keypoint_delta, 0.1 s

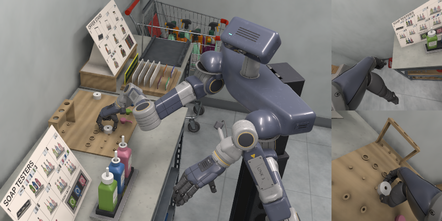R -194 1258 1632, 1 100 0, -100 1 9, 35, tips 15 21 124, 24 71 125, 6 70 125, -10 40 63, -21 39 56. L 143 905 889, 0 100 0, 96 0 29, 96, tips 15 12 123, 21 -106 124, 4 -106 125, -13 -107 122, -28 -104 102. Base. Camera 1286, 4 57 82, 100 -6 0

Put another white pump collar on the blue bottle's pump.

R500497500486501502516500498t501516496i499490498m500493498r500500498l500501499 L500500500500500500500500500 B500500500
